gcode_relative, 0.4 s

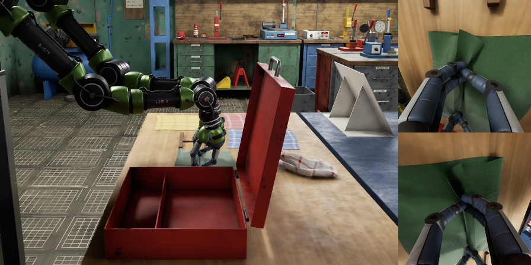R 643 -89 20, -36 0 -93, -93 0 36, 0, tips 0 -4 145, 12 3 146, -12 4 147. L 645 73 21, -36 0 -93, 93 0 -36, 0, tips 0 -2 142, 12 -5 147, -12 2 144. Base. Camera 671 -1552 545, -2 96 -27, 100 2 0

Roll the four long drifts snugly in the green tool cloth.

T1 G91 G1 X-4.4 Y0.2 Z-0.6 A-0.1 B0.5 C0.0 S0.0
T2 G91 G1 X-4.4 Y0.7 Z-0.5 A0.3 B0.4 C0.0 S0.0
